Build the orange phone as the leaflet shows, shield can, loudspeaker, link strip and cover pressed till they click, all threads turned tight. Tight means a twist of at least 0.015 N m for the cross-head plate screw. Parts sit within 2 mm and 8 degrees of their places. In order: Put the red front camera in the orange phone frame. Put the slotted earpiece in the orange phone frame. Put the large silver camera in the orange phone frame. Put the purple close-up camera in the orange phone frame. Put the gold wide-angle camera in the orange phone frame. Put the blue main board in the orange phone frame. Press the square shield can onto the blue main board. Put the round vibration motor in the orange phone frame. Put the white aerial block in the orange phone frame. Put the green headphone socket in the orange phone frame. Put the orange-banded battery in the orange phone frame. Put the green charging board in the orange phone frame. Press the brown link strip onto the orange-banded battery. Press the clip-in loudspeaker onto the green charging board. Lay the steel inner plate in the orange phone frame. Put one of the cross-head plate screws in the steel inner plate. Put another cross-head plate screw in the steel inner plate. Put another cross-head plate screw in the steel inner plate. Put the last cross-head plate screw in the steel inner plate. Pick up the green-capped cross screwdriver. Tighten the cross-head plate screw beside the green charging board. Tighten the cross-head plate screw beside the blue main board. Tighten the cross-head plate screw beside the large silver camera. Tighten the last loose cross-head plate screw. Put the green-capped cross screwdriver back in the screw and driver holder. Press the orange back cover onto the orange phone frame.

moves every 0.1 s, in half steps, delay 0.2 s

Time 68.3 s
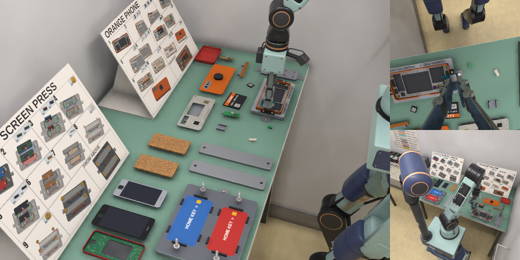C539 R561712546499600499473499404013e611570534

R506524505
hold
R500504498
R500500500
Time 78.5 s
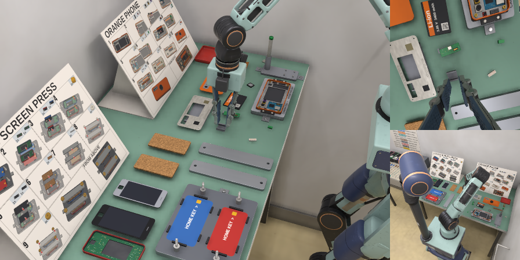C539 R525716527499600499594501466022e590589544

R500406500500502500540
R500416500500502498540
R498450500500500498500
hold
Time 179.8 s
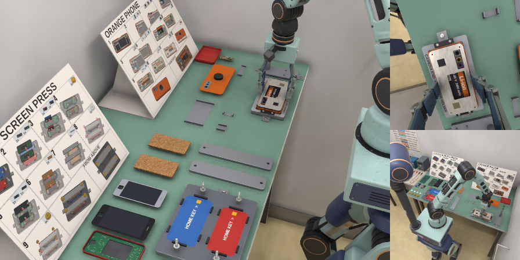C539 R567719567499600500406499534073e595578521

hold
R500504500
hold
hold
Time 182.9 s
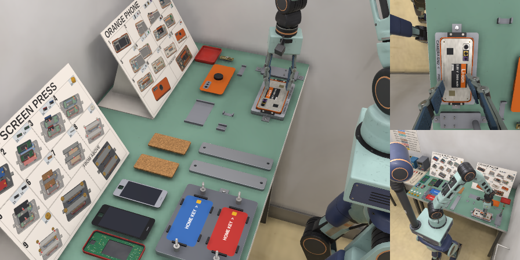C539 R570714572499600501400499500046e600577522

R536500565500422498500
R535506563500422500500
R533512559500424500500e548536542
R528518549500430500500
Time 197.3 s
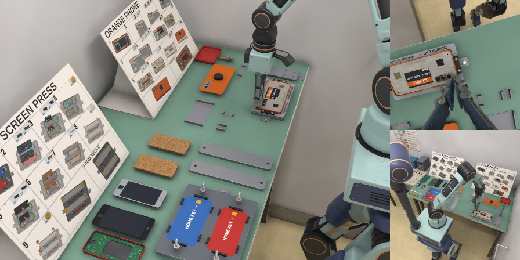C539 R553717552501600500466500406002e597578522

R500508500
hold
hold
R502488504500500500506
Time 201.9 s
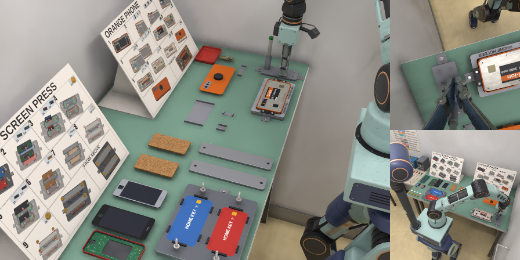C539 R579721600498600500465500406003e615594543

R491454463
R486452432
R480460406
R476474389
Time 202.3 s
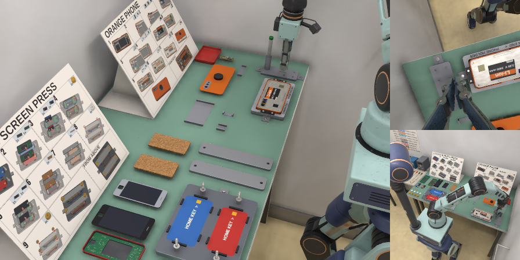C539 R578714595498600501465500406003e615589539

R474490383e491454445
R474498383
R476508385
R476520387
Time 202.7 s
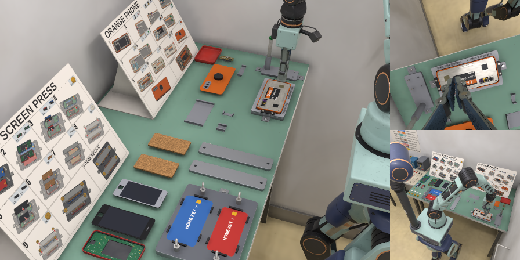C539 R573709574499600501465501406003e613576525

R480530410
R487534443
R494532473
R499524492
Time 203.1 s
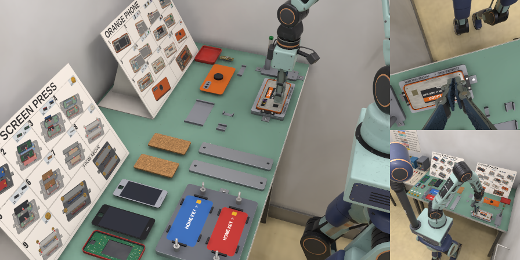C539 R568714549499600501465501406003e607571516

R500514498498498500500
hold
hold
hold
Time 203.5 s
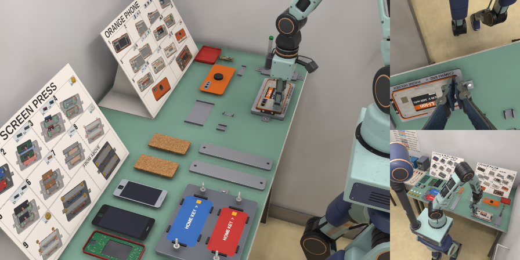C539 R567718546499600499466499406003e604573519

R500500504
R502500504
R502500502
hold
hold
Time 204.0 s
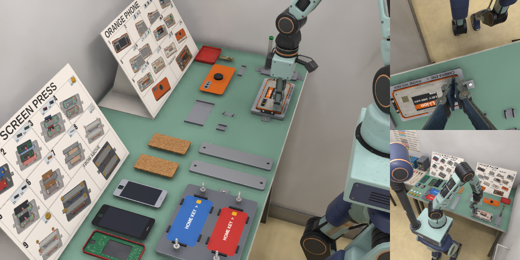C539 R567718547499600500466499406003e604573519

hold
hold
hold
R500500498
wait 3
R500500500502500500500
R500500500504500500500
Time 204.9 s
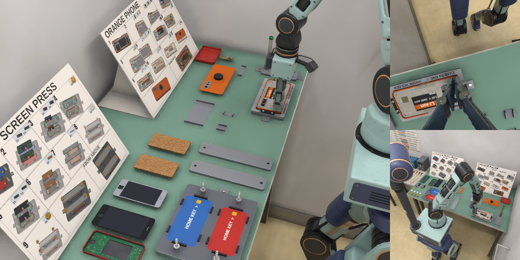C539 R567718547499600500466499406003e604573519

hold
hold
R500500500
hold
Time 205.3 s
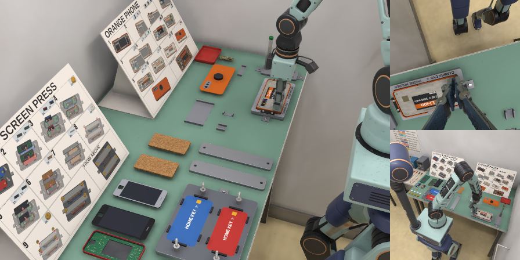C539 R567718547499600501466501406003e604573518

hold
R500502500
R500504500
R500504500
R500504500
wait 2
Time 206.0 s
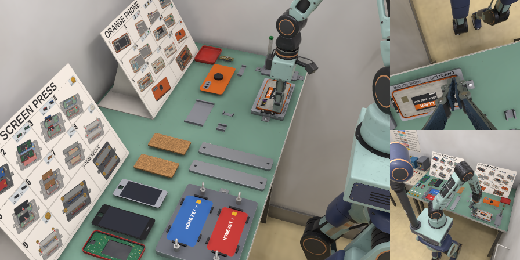C539 R567719547499600501466501406003e603573518

R500500500
R500496500
hold
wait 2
R500500500500500498500
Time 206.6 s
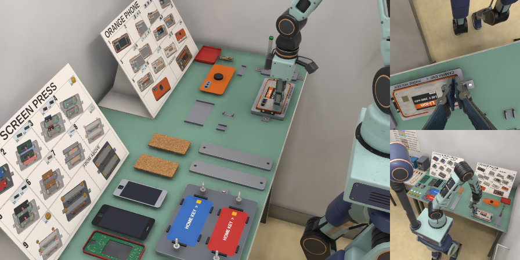C539 R567718547499600501466501406003e604573518

R500498500500500496500
hold
hold
hold
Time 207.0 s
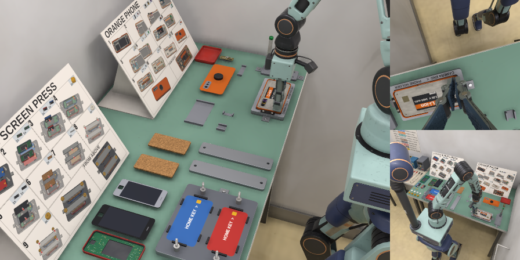C539 R567718547501600501466501406003e603573518

R500500500498500500500
R498500500496500500500
hold
hold
hold
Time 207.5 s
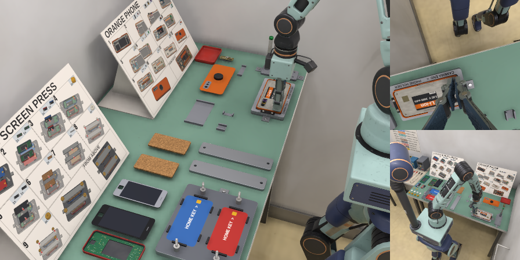C539 R567718547501600500466500406003e603573518

R502500500
hold
hold
hold
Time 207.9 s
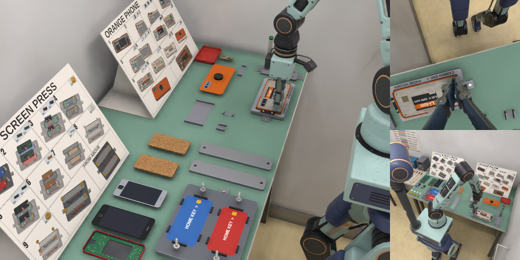C539 R567718547501600500466500406003e603573518

R500502500
R500504500
hold
R500504500
R500504500
R500504500
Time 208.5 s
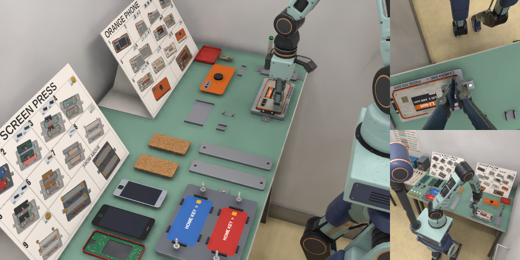C539 R567719547501600500466500406003e603574519

hold
hold
R500502500
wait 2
R500502500500500500510
R500502500500500500503
R500500500
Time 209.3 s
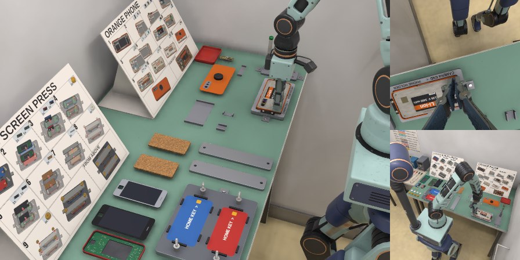C539 R567719547501600500466500406003e603574519

R500496498
R500490498
R500490500
R500498502500500500492
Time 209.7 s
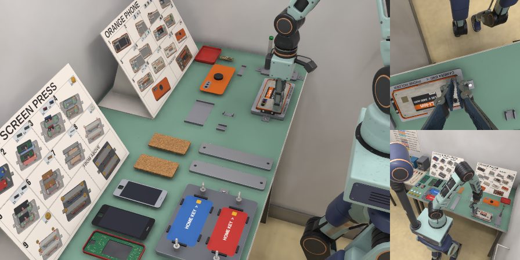C539 R567718547501600500466500406008e603573519

R498506502
R498510500
R500508500
R502506500
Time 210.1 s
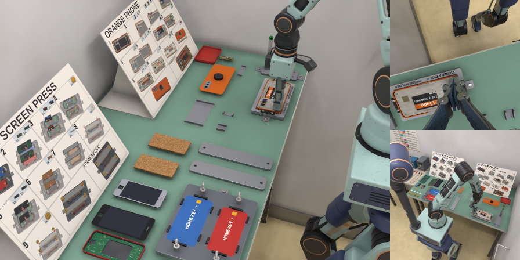C539 R567718547501600500466500406000e603573518

hold
hold
R502486504500500500506
R507468515
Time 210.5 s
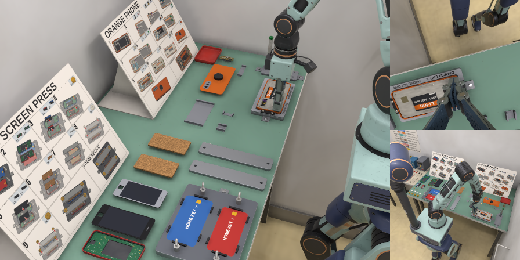C539 R567719547501600500466500406000e603574519

R518458548
R529460583
R539472606500502502500e545514532
R544484616e542526546
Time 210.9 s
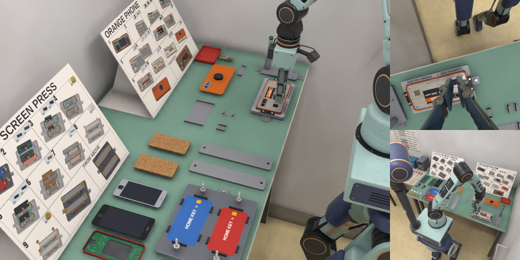C539 R570712554501600500466500406012e607572517

R545494621e534536551
R541504622
R541518620502500500500
R542528616
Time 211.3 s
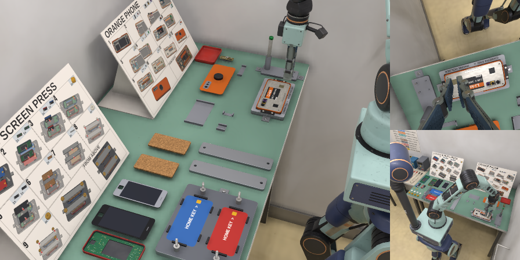C539 R578709577499600500465499406012e616577526

R534540589
R523548562504500500500
R511542531
R503530508
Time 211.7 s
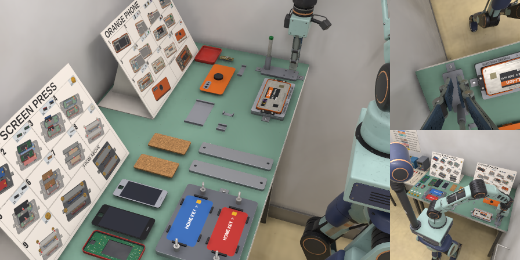C539 R588716602499600499465499406012e620590540

R498518500
R498510500
R498506500
hold
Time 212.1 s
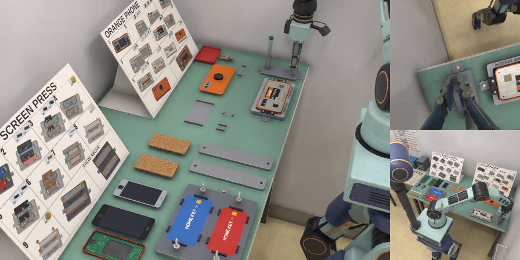C539 R589722605499600501465500406012e620595544

hold
R500500498
R500496498
hold
R500498500
hold
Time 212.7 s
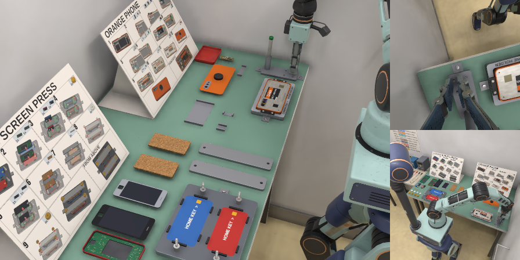C539 R589721605499600501465500406012e620595543

hold
hold
R500500502
hold
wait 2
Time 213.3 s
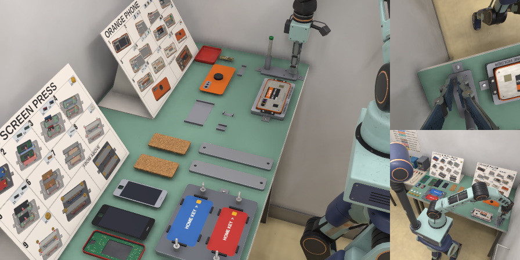C539 R589721605499600501465501406012e620595543

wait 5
R498500500500500500488
hold
R500500500
hold
hold
hold
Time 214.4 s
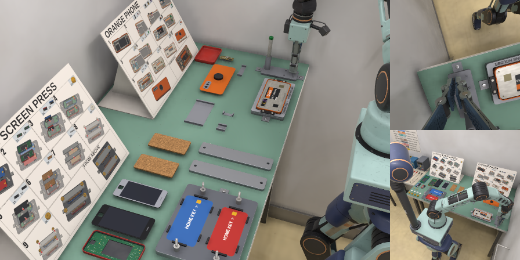C539 R588721605499600501465501406004e620595543

hold
hold
hold
hold
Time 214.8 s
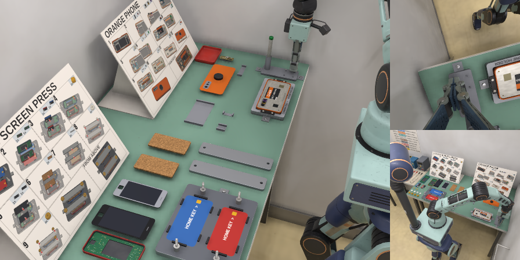C539 R589721605499600501465500406000e620595543

R500500500
R500498500500500500506
hold
hold
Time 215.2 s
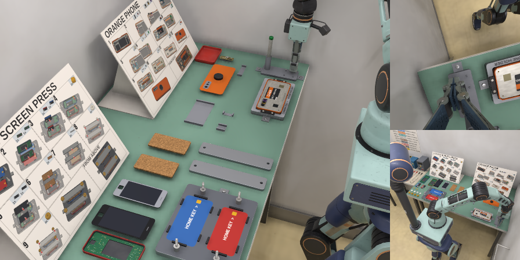C539 R589721605499600501465501406000e620595543

hold
hold
hold
hold
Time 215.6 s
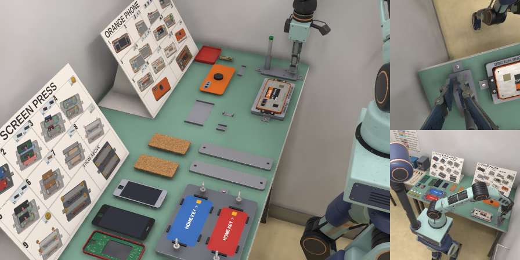C539 R589721605499600501465501406012e620595543

hold
R500502500
R500504500
R500504500
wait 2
R500500500500500500488
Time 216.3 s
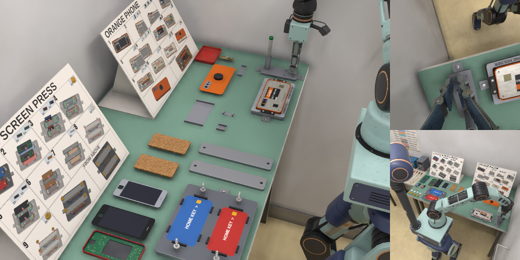C539 R589721605499600501465501406012e620595543

hold
hold
hold
hold
hold
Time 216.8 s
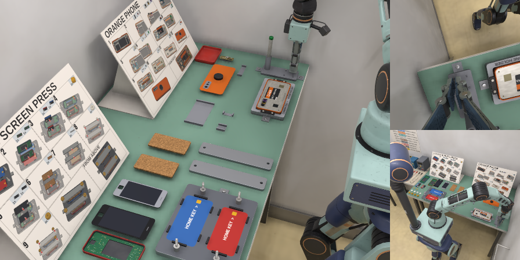C539 R589721605499600501465501406004e620595543

hold
hold
R498500500
R500498500500500500506
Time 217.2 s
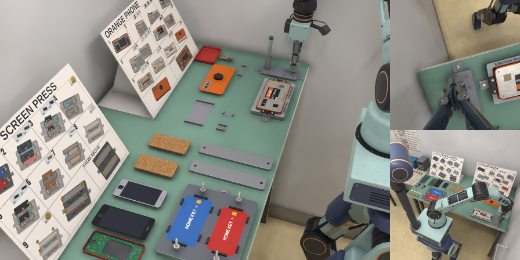C539 R589721605499600501465501406000e620595543

hold
hold
hold
hold
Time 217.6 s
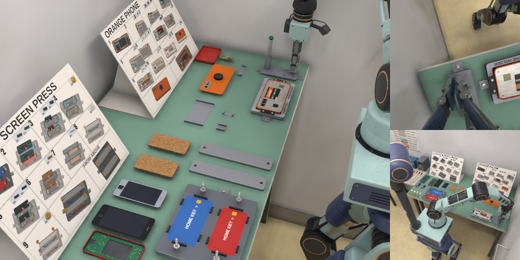C539 R589720605499600501465501406010e620595543

hold
hold
hold
R500504500
